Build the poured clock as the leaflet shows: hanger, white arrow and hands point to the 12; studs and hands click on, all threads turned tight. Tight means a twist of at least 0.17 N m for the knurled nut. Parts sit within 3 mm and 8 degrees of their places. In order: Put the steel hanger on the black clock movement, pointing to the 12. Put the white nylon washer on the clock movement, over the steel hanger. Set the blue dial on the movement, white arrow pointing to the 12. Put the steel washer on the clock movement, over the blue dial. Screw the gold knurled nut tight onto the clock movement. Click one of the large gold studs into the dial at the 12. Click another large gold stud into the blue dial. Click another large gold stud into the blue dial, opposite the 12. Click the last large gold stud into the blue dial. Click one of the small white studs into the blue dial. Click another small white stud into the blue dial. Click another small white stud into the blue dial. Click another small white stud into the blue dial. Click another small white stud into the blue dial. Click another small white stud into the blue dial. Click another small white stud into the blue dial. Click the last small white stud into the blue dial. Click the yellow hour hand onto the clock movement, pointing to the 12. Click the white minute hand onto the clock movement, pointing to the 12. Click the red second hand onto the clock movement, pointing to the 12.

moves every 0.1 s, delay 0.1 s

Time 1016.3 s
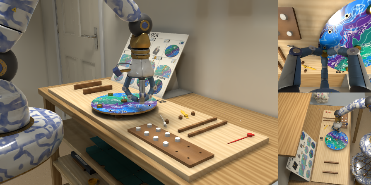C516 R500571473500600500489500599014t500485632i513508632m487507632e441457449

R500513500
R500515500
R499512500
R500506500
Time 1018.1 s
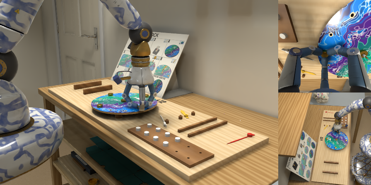C516 R500577473500600500489500599014t500485632i513507632m487508632e444459450

hold
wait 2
R500501500t500511492i484491487m515491487
Rt500504497i494497496m506497496
R500501500t500499500i500500501m500500501
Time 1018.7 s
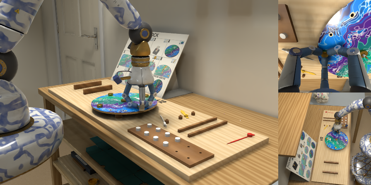C516 R500577473500600500489500599014t500485632i513507632m487507632e444459450

R500499499i501501500m499501500
R501492498t500498500i502501500m498501500
R503486495
R509487482
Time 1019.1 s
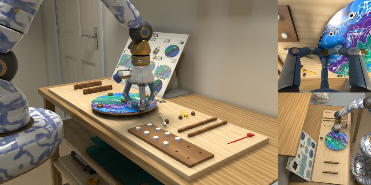C516 R500575472500600500489500599018t500483632i515508632m485508632e444459450

R517492466t500499500i501501500m499501500
R523498453
R527502446
R528504443t500499501
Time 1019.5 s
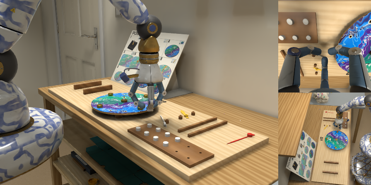C516 R507572457500600500489500599021t500482632i516509632m484509632e445458444

R528504443500500500500
R528504444
R527505446
R521511456
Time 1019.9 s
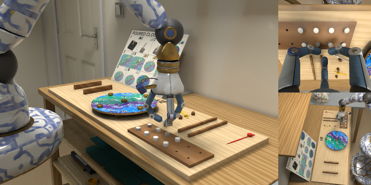C516 R519574432500600501489499599021t500481633i516509632m484509632e454462435

R515516469e518513492
R508516484
R502512494
R500507499
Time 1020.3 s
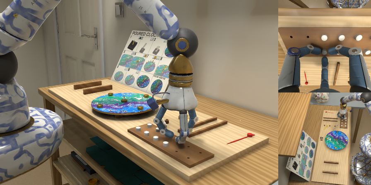C516 R524580421500600500489500599021t500481633i516509632m484509632e461467430

hold
R500500501
hold
hold
